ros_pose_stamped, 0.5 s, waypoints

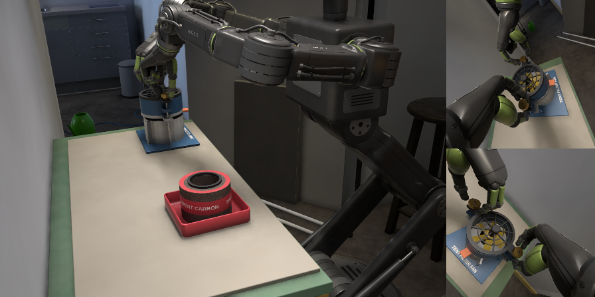R 478 -233 169, -1 0 -100, 95 30 -1, 29, tips 14 25 124, 24 69 125, 6 69 125, -10 40 62, -22 40 55. L 476 -72 170, 0 0 -100, -39 92 0, 30, tips 15 -24 125, 23 -69 125, 6 -69 125, -10 -40 62, -21 -40 56. Base. Camera 672 1103 486, -26 -89 -38, -95 30 -4
right_pose: {position: {x: 0.4783, y: -0.2326, z: 0.1694}, orientation: {x: -0.592, y: -0.806, z: 0.005, w: 0.004}}
right_gripper: {position: 0.0288}
right_thumb: {thumb_x: 0.0142, thumb_y: 0.0250, thumb_z: 0.1241}
right_index: {index_x: 0.0241, index_y: 0.0687, index_z: 0.1251}
right_middle: {middle_x: 0.0061, middle_y: 0.0688, middle_z: 0.1248}
right_ring: {ring_x: -0.0097, ring_y: 0.0403, ring_z: 0.0623}
right_little: {little_x: -0.0219, little_y: 0.0401, little_z: 0.0552}
left_pose: {position: {x: 0.4761, y: -0.0722, z: 0.1701}, orientation: {x: 0.197, y: -0.980, z: 0.000, w: 0.001}}
left_gripper: {position: 0.0302}
left_thumb: {thumb_x: 0.0153, thumb_y: -0.0238, thumb_z: 0.1246}
left_index: {index_x: 0.0235, index_y: -0.0691, index_z: 0.1251}
left_middle: {middle_x: 0.0060, middle_y: -0.0689, middle_z: 0.1248}
left_ring: {ring_x: -0.0095, ring_y: -0.0401, ring_z: 0.0624}
left_little: {little_x: -0.0214, little_y: -0.0396, little_z: 0.0563}
base: {forward: 0.0000, left: 0.0000, turn_left: 0.000}

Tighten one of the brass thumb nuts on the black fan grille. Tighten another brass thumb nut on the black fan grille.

right_pose: {position: {x: 0.4796, y: -0.2322, z: 0.1694}, orientation: {x: -0.154, y: -0.988, z: 0.001, w: 0.004}}
right_gripper: {position: 0.0297}
right_thumb: {thumb_x: 0.0145, thumb_y: 0.0254, thumb_z: 0.1241}
right_index: {index_x: 0.0242, index_y: 0.0688, index_z: 0.1248}
right_middle: {middle_x: 0.0065, middle_y: 0.0693, middle_z: 0.1247}
right_ring: {ring_x: -0.0101, ring_y: 0.0404, ring_z: 0.0661}
right_little: {little_x: -0.0219, little_y: 0.0402, little_z: 0.0581}
left_pose: {position: {x: 0.4759, y: -0.0720, z: 0.1710}, orientation: {x: 0.625, y: -0.780, z: 0.000, w: 0.006}}
left_gripper: {position: 0.0307}
left_thumb: {thumb_x: 0.0154, thumb_y: -0.0236, thumb_z: 0.1246}
left_index: {index_x: 0.0234, index_y: -0.0680, index_z: 0.1251}
left_middle: {middle_x: 0.0060, middle_y: -0.0697, middle_z: 0.1257}
left_ring: {ring_x: -0.0095, ring_y: -0.0397, ring_z: 0.0661}
left_little: {little_x: -0.0209, little_y: -0.0392, little_z: 0.0592}
base: {forward: -0.0003, left: 0.0004, turn_left: 0.000}
